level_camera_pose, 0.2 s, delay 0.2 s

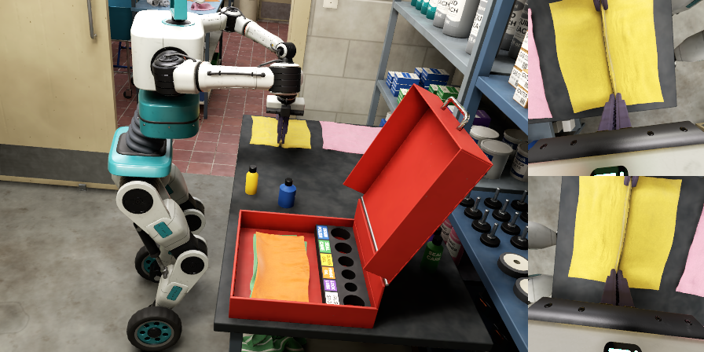R 128 760 1551, 0 99 14, 100 0 1, 2. L 128 760 1754, 0 99 -14, -100 0 1, 2. Base. Camera 780, 4 51 86, 100 -9 0
R532690638500599514600500501002 L532690689500599486400500501002 B500500500

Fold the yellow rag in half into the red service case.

R532678638500599514600500501000 L532678689500599486400500501000
